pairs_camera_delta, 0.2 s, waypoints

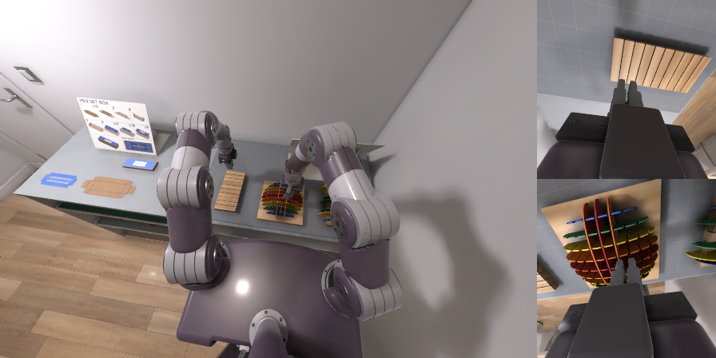R 101 71 852, 1 55 84, 99 13 -9, 9. L -196 -68 916, -1 54 84, -15 83 -53, 8. Base. Camera 866, 0 -55 -84

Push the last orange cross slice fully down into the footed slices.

R: position x=+0 y=-1 z=-3 rotation rx=+0.1 ry=+0.0 rz=+0.0 grip=+1 | L: position x=+0 y=+0 z=+0 rotation rx=+0.1 ry=+0.1 rz=-0.1 grip=+1 | base forward=+0 left=+0 turn_left=+0.0
